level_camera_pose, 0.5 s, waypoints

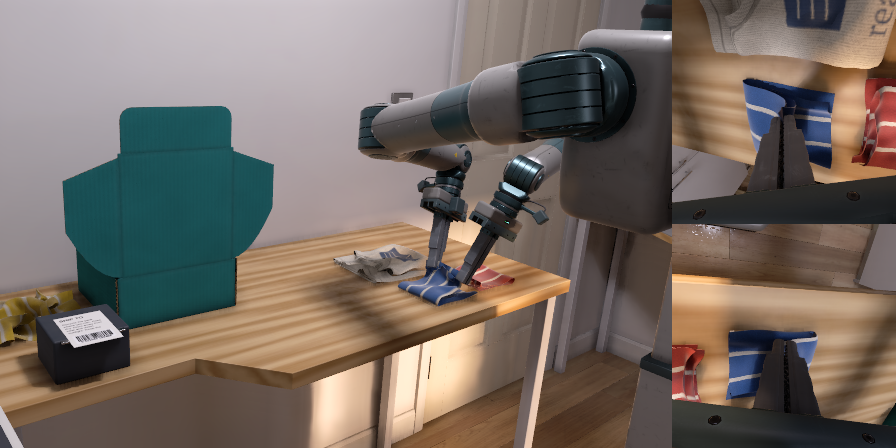R 313 490 1348, -43 90 -12, -70 -41 -59, 2. L 258 489 1428, -16 88 -44, 69 42 59, 2. Base. Camera 547, 2 27 96, 100 -6 0
R578622587457590488430459441002 L564622607484588456569542559002 B500500500

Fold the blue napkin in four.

R583630590449585483435450443001 L569630610476585453565550557005
